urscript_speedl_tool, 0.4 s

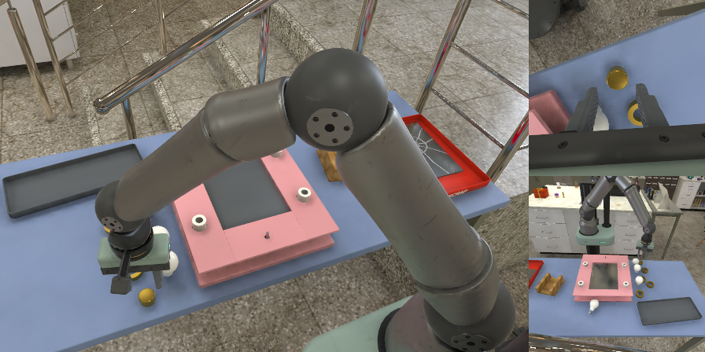R -169 698 393, 1 100 1, -99 1 -14, 44. Base. Camera 1626, 6 71 70, 100 -8 0

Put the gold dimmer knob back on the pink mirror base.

speedl(in_tool([0.001, 0.001, 0.028, 0.00, 0.00, 0.00]), a=5)
rq_move(154)
set_base([0.000, 0.000, 0.000])
